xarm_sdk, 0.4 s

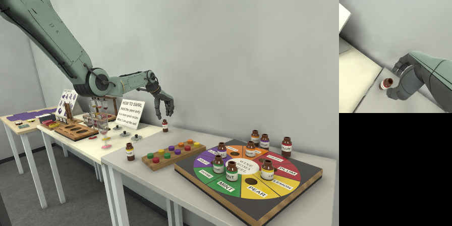R 765 -127 105, 0 0 -100, 92 -39 0, 59, tips 19 17 149, 31 95 150, 8 95 150, -13 48 80. Base. Camera -243 -503 384, 92 31 -24, 30 -95 -8
arm.set_servo_cartesian([765.0, -127.2, 105.3, -179.9, 0.3, 67.2])
arm.set_gripper_position(432)
arm.move_thumb(19.4, 17.1, 148.7)
arm.move_index(30.9, 94.5, 149.8)
arm.move_middle(8.3, 95.0, 149.9)
arm.move_ring(-13.5, 48.4, 79.6)
base.move(0.0, 0.0, 0.0)

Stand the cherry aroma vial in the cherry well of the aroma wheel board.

arm.set_servo_cartesian([767.5, -123.4, 97.5, -180.0, -0.2, 67.5])
arm.set_gripper_position(433)
arm.move_thumb(19.2, 17.2, 148.7)
arm.move_index(30.9, 94.7, 149.5)
arm.move_middle(8.3, 95.0, 149.8)
arm.move_ring(-13.5, 48.4, 79.0)
